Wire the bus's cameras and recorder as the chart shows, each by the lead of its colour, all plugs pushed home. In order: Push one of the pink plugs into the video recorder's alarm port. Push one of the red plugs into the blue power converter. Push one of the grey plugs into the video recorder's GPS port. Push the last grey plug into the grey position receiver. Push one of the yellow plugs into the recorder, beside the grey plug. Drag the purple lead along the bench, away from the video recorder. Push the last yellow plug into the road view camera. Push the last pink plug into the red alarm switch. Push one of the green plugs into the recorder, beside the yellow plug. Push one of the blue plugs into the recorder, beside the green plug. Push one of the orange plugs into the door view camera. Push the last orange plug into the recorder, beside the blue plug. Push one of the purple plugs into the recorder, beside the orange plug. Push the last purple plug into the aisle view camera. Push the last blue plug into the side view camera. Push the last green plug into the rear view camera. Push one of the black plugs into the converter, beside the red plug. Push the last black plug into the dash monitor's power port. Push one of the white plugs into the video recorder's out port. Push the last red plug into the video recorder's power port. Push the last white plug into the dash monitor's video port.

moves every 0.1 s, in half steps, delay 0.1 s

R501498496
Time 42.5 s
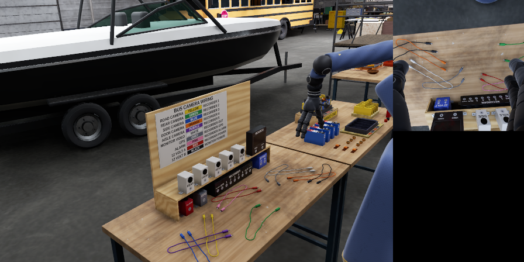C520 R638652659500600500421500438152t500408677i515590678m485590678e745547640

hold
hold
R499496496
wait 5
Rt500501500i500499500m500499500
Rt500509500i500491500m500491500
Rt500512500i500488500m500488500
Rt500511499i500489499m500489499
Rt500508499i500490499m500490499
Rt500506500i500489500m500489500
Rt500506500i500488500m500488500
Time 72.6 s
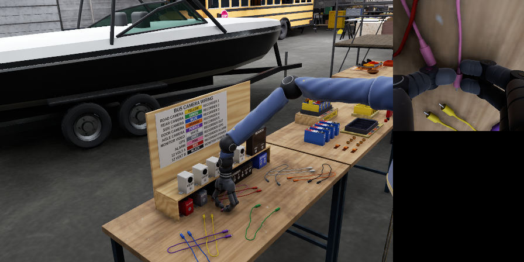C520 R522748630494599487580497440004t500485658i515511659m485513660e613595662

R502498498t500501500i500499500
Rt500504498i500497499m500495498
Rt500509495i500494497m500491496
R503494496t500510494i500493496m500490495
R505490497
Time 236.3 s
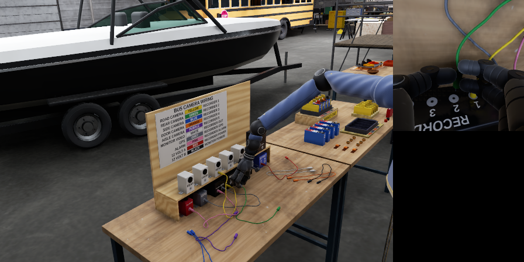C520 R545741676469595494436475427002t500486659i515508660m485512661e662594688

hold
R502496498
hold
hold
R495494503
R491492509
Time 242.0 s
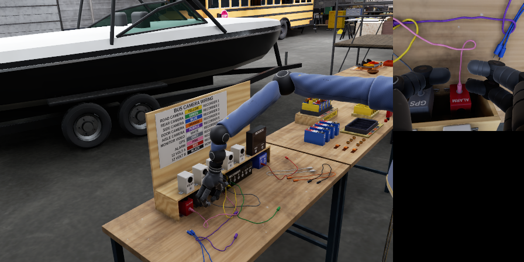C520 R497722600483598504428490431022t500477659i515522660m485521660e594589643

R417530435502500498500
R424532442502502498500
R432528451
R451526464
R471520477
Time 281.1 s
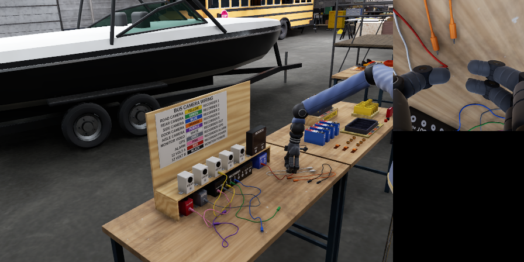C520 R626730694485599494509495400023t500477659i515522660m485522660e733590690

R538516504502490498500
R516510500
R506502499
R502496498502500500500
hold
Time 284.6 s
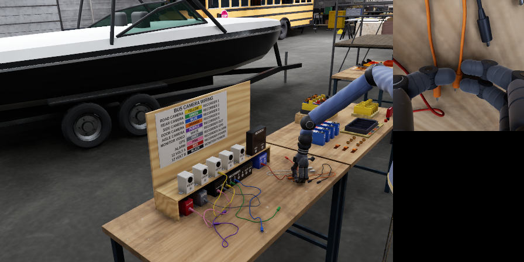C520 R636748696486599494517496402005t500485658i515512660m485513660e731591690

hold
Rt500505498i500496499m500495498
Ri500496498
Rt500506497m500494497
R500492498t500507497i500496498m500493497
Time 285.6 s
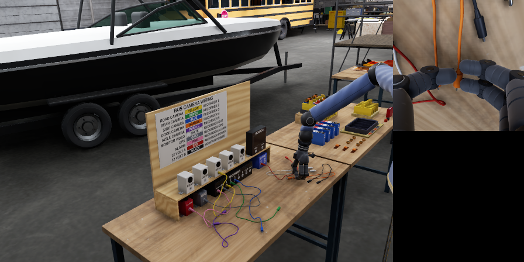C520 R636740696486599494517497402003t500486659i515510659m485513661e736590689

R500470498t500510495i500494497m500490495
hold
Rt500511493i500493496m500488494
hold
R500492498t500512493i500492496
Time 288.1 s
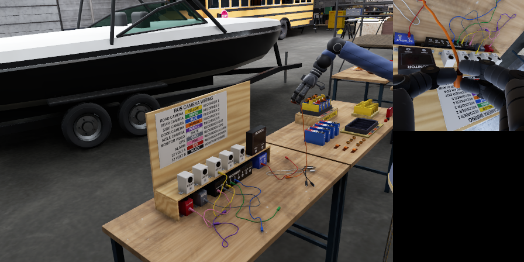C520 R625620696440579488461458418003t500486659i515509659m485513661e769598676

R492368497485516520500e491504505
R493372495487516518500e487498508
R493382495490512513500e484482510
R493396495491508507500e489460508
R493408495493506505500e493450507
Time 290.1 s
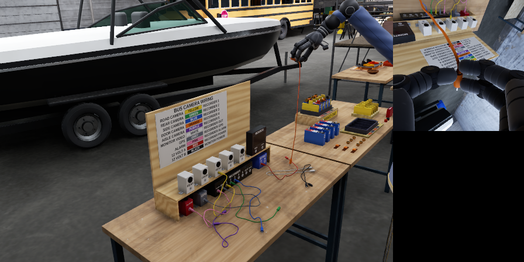C520 R622569696428568488457441432003t500486659i515509659m485513661e763579679

hold
hold
hold
hold
hold
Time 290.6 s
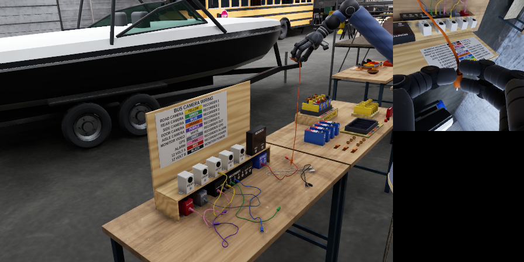C520 R622569696428568488457441432003t500486659i515509659m485513661e763579679

hold
hold
hold
hold
hold
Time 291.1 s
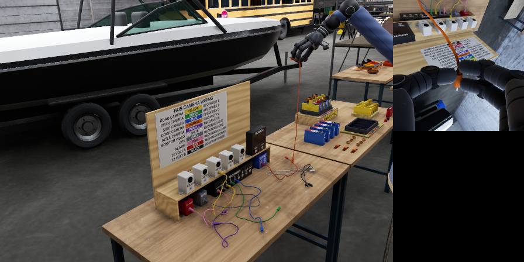C520 R622569696428568488457441432003t500486659i515509659m485513661e763579679

hold
hold
hold
hold
hold
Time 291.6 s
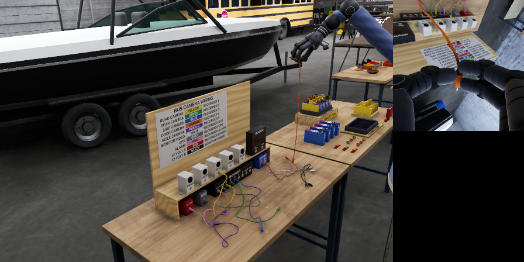C520 R622569696428568488457441432003t500486659i515509659m485513661e763579679

hold
hold
hold
hold
hold
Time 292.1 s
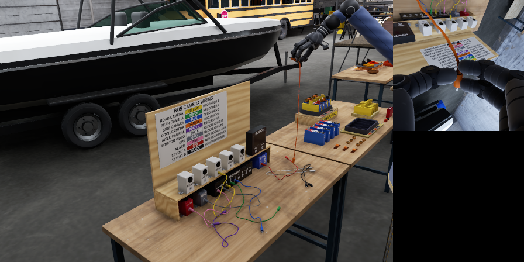C520 R622569696428568488457441432003t500486659i515509659m485513661e763579679

hold
hold
hold
hold
hold
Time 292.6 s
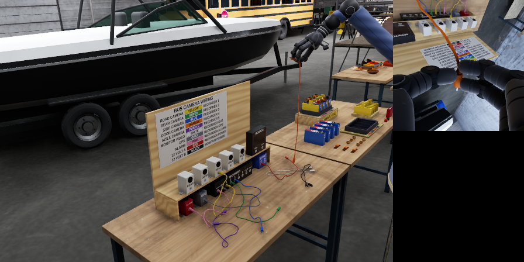C520 R622569696428568488457441432003t500486659i515509659m485513661e763579679

hold
hold
hold
hold
hold
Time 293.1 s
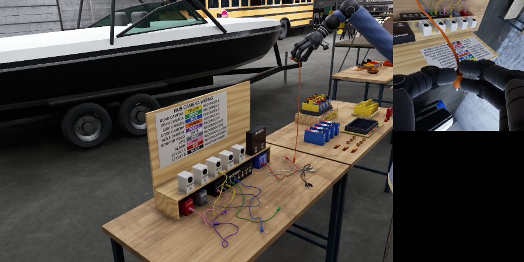C520 R622569696428568488457441432003t500486659i515509659m485513661e763579679

hold
hold
hold
R503498494505502497500e509484493
R501498492509504491500e509466493
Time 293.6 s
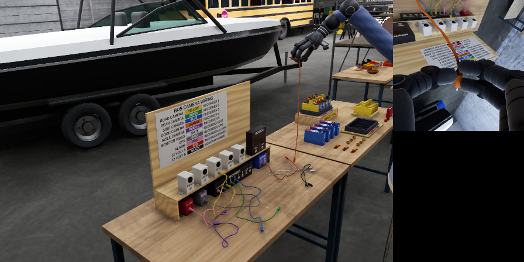C520 R622569696428569489456442431003t500486659i515509659m485513661e763578679

R499498492510504489500e507456493
R498496490510504489500e511456492
R499498490509504491500e510458489
R499498492509504491500e510458489
R501496494509504491500e508454489
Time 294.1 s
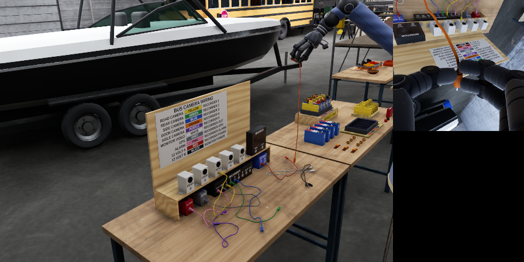C520 R622569695434575498448453428003t500486659i515509659m485513661e763567678

R501496492510506489500e506450489
R499498490510506489500e506454489
R496504483505502497500e512474488
R496510475497500506500e526502486
R497516467490498511500e541518482
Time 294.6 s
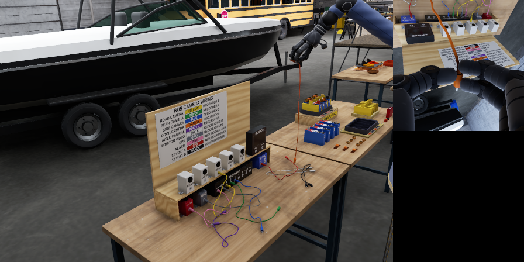C520 R621571692438579503444459428003t500486659i515509659m485513661e765559676

R498524461488496514500
R494528457485496516500
R493528452485496516500
R491528452483496516500
R491530454483496518500
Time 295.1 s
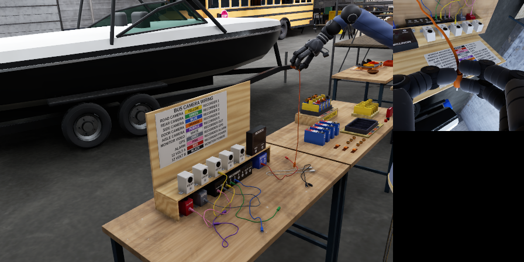C520 R619578682429570492452444433003t500486659i515509659m485513661e776566671

R491530454483496518500
R493530454483496516500
R483542451482494510500t500515490m500485492
R471560447483494506500
R452582440488494496500
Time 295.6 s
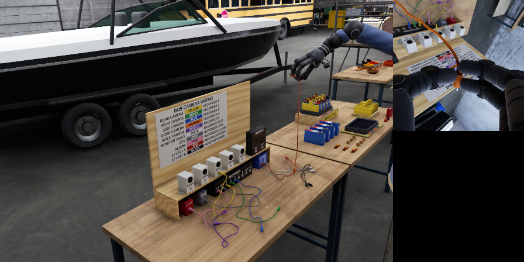C520 R614589670423560480461430440003t500486659i515509659m485513661e783572667

R435600436492494487500
R421606436495492479500e406506561
R416606441500494476500e383512567
R417598449504496476500e373522566
R420592452506496477500
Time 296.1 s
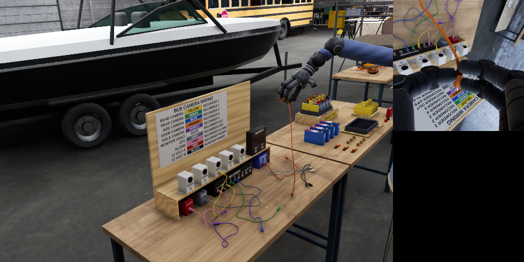C520 R595617655435572474452435440002t500486659i515509659m485513661e759575681

R420582456506496477500
R419586458507498477500
R419584460509498479500
R417584461511498479500
R417584463511500479500
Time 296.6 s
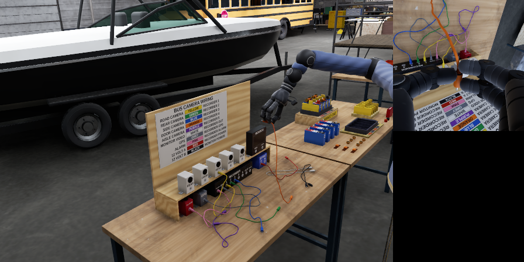C520 R574640645451584477443449435002t500486659i515509659m485513661e718586693

R416586465513500480500
R418586468515500482500
R418588470517500482500
R417588471517500484500
R417588473517500484500
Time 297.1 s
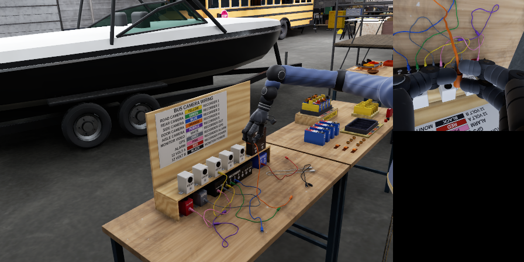C520 R552664638466593486437467430002t500486659i515509659m485513661e678599691

R418588478516502486500e370528466
R418588480518502487500e374492465
R420586482520500487500e380462464
R419586484520500489500e375448455
R417588490520502489500e369440444
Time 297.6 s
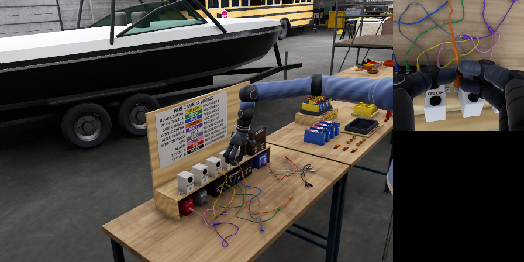C520 R531689633479598500434486426002t500486659i515509659m485513661e644596681

R416588496520502489500e372466434
R419584502518500490500e387500433
R426578507511500496500e412528440
R441562513506502499500e444534457
R459538516e466520473
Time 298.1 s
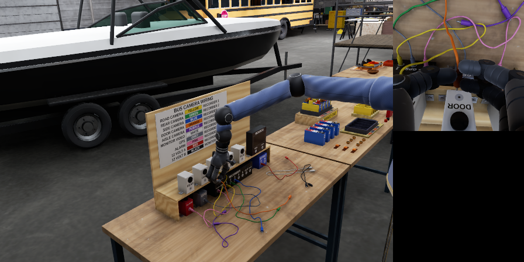C520 R511710634487598512433500426002t500486659i515509659m485513661e618595665

R478518513502500502500e482514485
hold
hold
hold
hold
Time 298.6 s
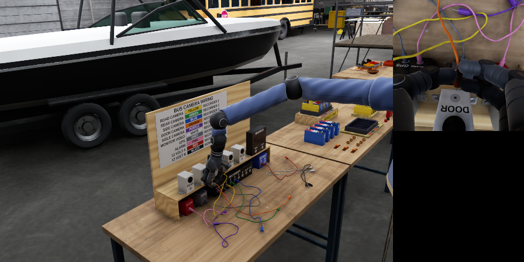C520 R508713636487598512433500426002t500486659i515509659m485513661e616596664

hold
hold
R502496500
R502496500
hold
hold
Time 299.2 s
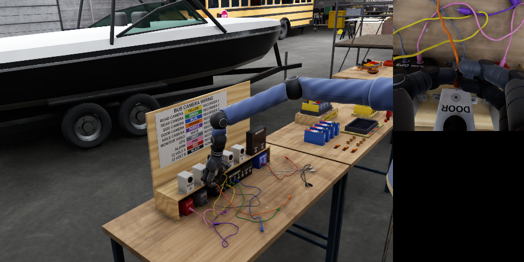C520 R508713636486598512433500426003t500486659i515509659m485513661e616596664

R495494503502500502500
R489492506504500503500
R489492508
R489494506502502502500
R491498509
R493502507
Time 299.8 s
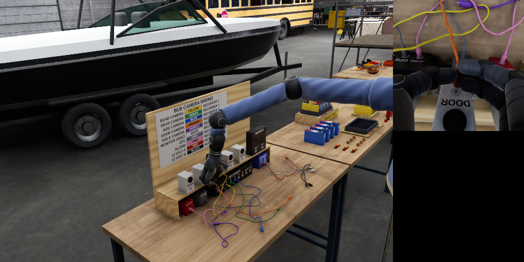C520 R505712638485598514433500426003t500486659i515509659m485513661e615596663

R493500507
R493498507
hold
R498498502
hold
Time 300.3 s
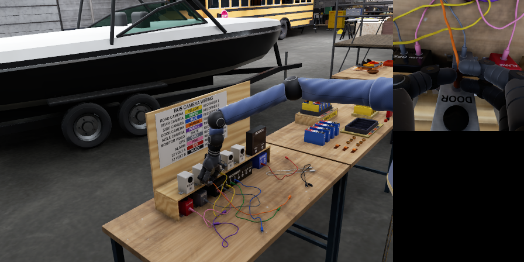C520 R503713640485598514432500426003t500486659i515509659m485513661e614597663

hold
R495496503
R493496507
R489496508
R486496510
R486496512
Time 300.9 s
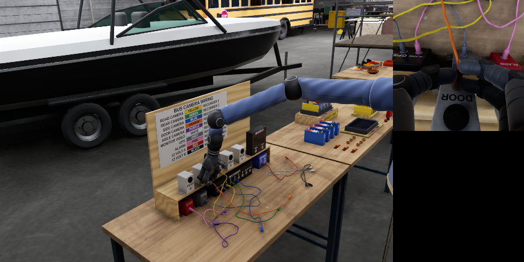C520 R502713641485598514433500426002t500486659i515509659m485513661e614597662

R488496510
R486496512
R484496514
hold
hold
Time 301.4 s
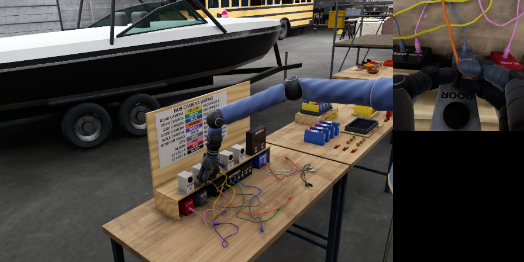C520 R502713641485598514433500426003t500486659i515509659m485513661e613597661

R491496509t500513491i500492496m500487493
R495496503t500505496i500500499m500495496
R500496500t500494500i500509501m500505498
R502496498500500500500t500491501i500512502m500509499
Rt500490502i500512502m500509500
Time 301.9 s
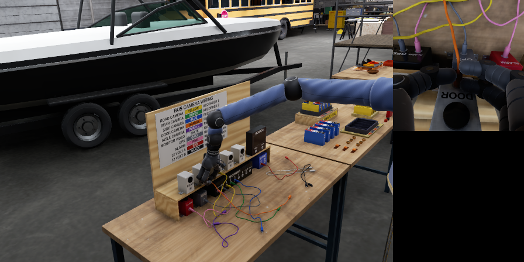C520 R502713642485598514433500426008t500484658i515513659m485514659e614597662

R505490493t500495500i500507501m500509501
R517482484t500499499i500502500m500509502
R534474479500504500500m500507502
R564474479500512500500m500500501e531488525
R588478483498518500500m500497500e547488535
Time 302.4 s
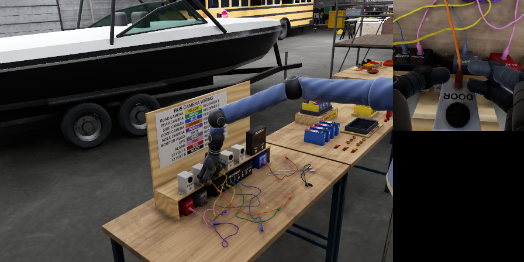C520 R507710639485598515431500427024t500477659i515522660m485525660e618595666

R604488491498526500500e553478538
R609500500498532500500e553480536
R609510504496536499500e556488535
R606514508496538497500e554484532
R606516510496542497500e554488530
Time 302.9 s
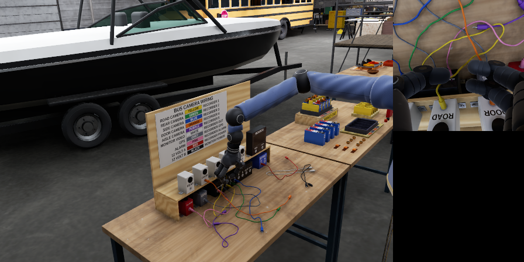C520 R533710639487598516415498448023t500477659i515522660m485522660e634589676

R607520512496542499500e562502532
R605520514498542500500
R605520516498544500500
R603522515498546500500
R603524515496544501500
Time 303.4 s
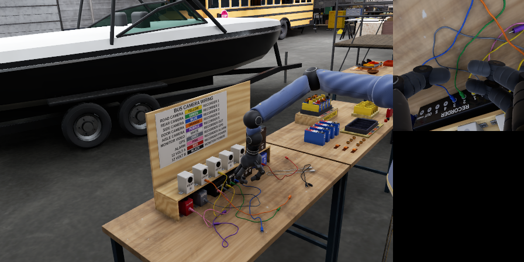C520 R560715643493598518401496484023t500477659i515522660m485522660e651592684

R605526516498544502500e577516526
R603524517498544502500e574510521
R603526517498542500500e572508519
R603528517498540500500
R601528517500540502500
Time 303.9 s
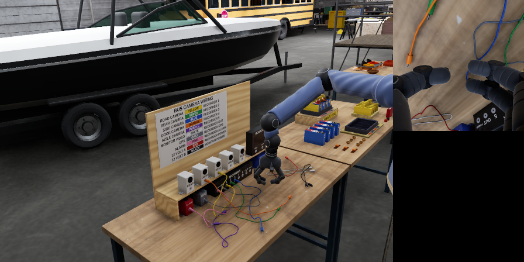C520 R587723648499599517403495523023t500477659i515522660m485522660e671594690

R601530517500538502500
R593528516500532502500
R583528514500528502500
R557524509500518500500
R534518503498510500500
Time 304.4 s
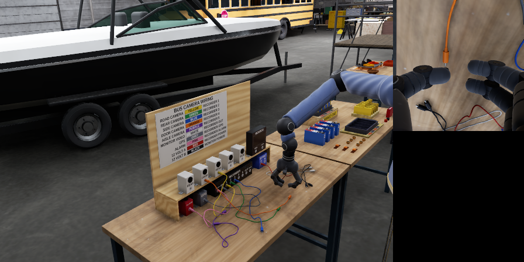C520 R611731652501599517414493551023t500477659i515522660m485522660e689597692

R514508500
R506502499500502500500
hold
hold
hold
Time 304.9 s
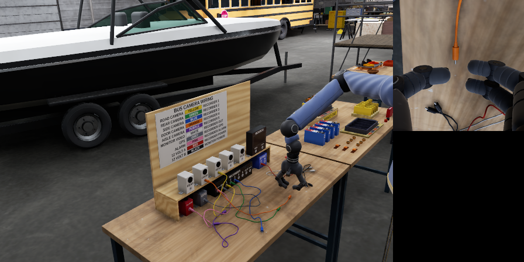C520 R614733653502599516416493553022t500477659i515522660m485522660e690598693

hold
R501496496
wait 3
R497510491e486500498
R492524485500498500500
R489536480
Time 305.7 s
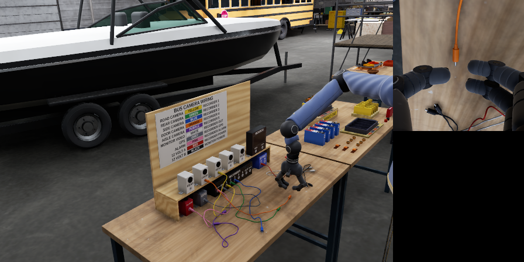C520 R612736651502599516415493553022t500477659i515522660m485522660e687598692

R493544481500498500500
R494542485
R499536492
R501526494
R503518496
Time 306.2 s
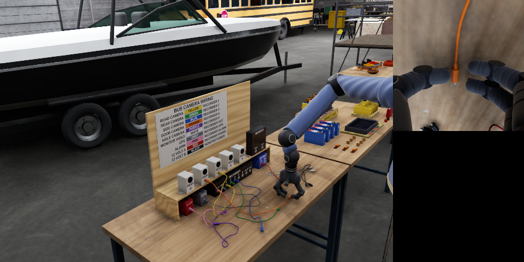C520 R611746649502599516415494552022t500477659i515522660m485522660e681603691

R503512496
R500506498
hold
hold
R502496498t500503500i500496501m500496500
R504494499t500504500m500495500
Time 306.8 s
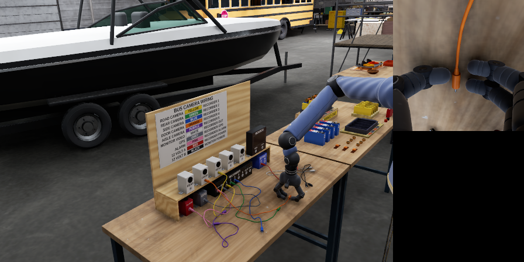C520 R611748649502599516415493552021t500478659i515521660m485521660e681604691

Rt500504500i500495500m500495500
Rt500504500i500495500m500495500
Rt500503500i500495500m500496500
Rt500503500i500497500m500497500
Rt500501499i500498499m500498499
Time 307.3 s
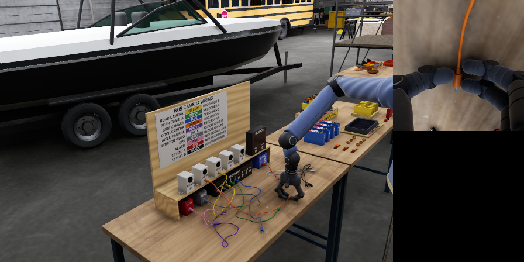C520 R611748649502599516415493552008t500483659i515514660m485514660e682604691

R500498498t500506496i500494497m500494497
Rt500506496m500494497
hold
Rt500505498
Rt500504498i500497499m500495498
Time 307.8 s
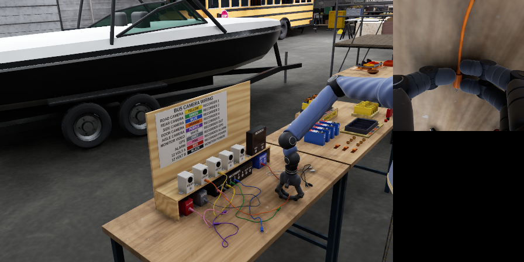C520 R611748649502599516415493552004t500485658i515511659m485513660e681604691

Rt500504499i500498500
Rt500504498i500497499
Rt500509495i500494496m500491496
R502496498t500513492i500490494m500487494
R502492498
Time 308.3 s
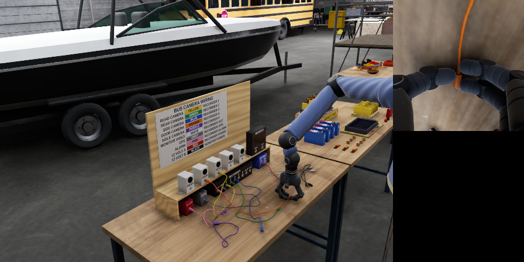C520 R611748649502599516415493552003t500485658i515510659m485513660e682604691

R503484496t500514492
R501468496i500490495
R500454498m500487493e512480504
R500448498e514478504
R501454496e514482504
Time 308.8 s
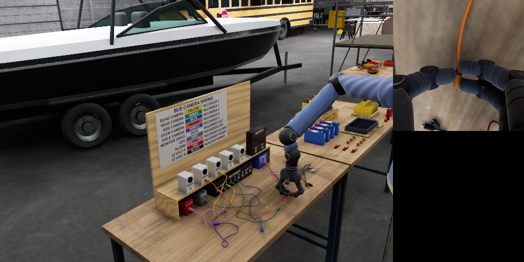C520 R611740649502599516415493552003t500485659i515509659m485512660e684600692

R503472496
hold
hold
hold
R491482507502492500500
